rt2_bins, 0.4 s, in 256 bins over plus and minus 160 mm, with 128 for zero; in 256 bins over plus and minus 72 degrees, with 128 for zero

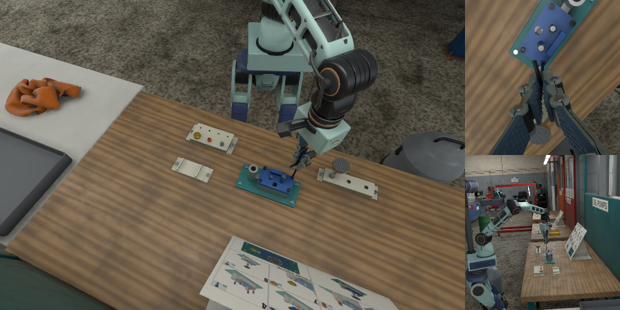R 584 32 157, 0 0 -100, -85 -52 0, 4. Base. Camera 888 -139 681, -52 -1 -85, -4 100 1

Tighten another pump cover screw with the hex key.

0 128 127 128 128 128 213 255 128 128 128
